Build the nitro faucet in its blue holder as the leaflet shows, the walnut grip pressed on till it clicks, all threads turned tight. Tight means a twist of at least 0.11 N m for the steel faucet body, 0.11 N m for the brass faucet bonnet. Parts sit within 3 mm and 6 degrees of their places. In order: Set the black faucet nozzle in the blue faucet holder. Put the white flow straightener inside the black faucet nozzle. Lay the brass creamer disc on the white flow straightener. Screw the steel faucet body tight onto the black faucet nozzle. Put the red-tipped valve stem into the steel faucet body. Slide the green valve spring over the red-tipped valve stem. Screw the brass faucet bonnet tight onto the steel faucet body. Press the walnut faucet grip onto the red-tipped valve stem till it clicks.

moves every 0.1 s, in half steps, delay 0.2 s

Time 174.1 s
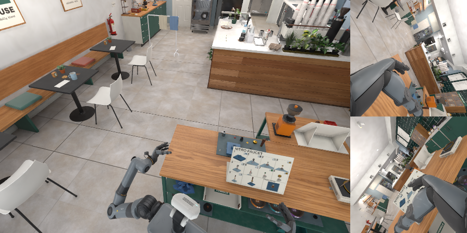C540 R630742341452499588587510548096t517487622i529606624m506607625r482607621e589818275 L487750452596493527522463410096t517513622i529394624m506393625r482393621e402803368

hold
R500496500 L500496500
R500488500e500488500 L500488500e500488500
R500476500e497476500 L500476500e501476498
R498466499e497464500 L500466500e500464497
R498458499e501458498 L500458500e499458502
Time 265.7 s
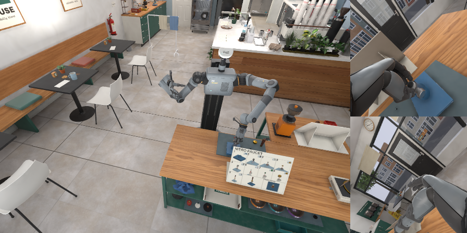C540 R512697563585499447447510416096t517487622i529606623m506607625r482607621e516773641 L634791504500600500540500592020t517472623i525434625m506436624r486458557e705691566

L498498496499404502500i500497500m500497500
L498496496499394502500t500501500e431512466
L498496496498390499500i500498500r500501501
L498496496500390497500t500501500m500499500r500501505
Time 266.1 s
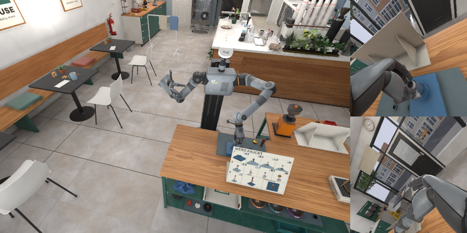C540 R512697563585499447447510416096t517487622i529606623m506607625r482607621e516773641 L634792504499600500476499597026t517475623i525432625m506433624r486458557e698694562

L498500499500392500500m500498500r500502506
L498500499500392500500m500498501r500501506
L500500500500390500500r500501505
L499500502500392500500
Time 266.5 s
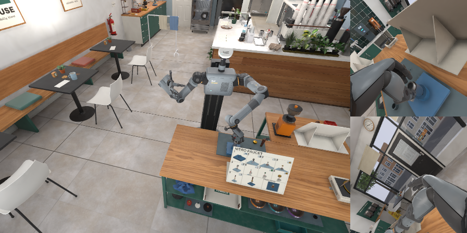C540 R512697563585499447447510416096t517487622i529606623m506607625r482607621e516773641 L634791503500600500412500548028t517475623i526430625m506431624r487459562e682700555

L499500502499394502500r500500502
L502500501499394502500t500496501i499506500m500505500
L503500500500394500500i499507500
L503502500500412500500t500495500i499507500m500505500
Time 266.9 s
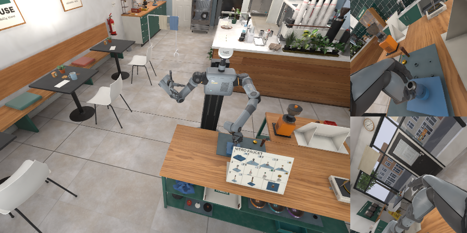C540 R512697563585499447447510416096t517487622i529606623m506607625r482607621e516773641 L634791504500600500405500468029t517476623i526430625m506431625r487460566e669711553

L503502500499454502500t500498499i500502499m500501499
L503500500499490502500t501495498i500503499m500501499r500500499
Lt501492498i500504499m500503499r500500497
Li500504499
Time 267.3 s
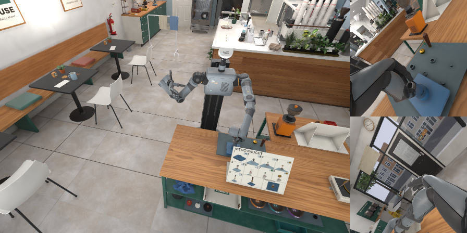C540 R512697563585499447447510416096t517487622i529606623m506607625r482607621e516773641 L634791504500600500433500425020t516472624i525436625m506435624r487460567e661720554

Lr500500497
Lt501495499m500502499r500500497
L500498500500518500500r500500497
L500498500501560498500r500500497
